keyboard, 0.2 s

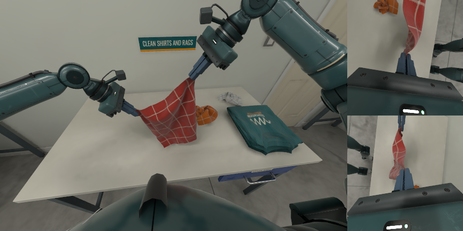R 66 162 373, -53 84 12, -40 -38 84, 2. L -152 303 343, 53 82 21, 12 17 -98, 2. Base. Head -7 43. Camera 1381, 0 68 73, 100 0 0

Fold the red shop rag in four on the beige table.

R> d6 f5 s8 k1 e2 j3 x2 L> a8 r17 s11 i1 q1 j6 x2
